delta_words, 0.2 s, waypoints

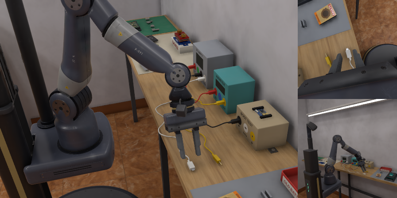R 66 622 733, 10 90 -41, -98 1 -21, 34. Base. Camera 674, -4 51 86, 100 8 0

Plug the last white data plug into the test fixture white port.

R right 0 tipaway 0 B500500500
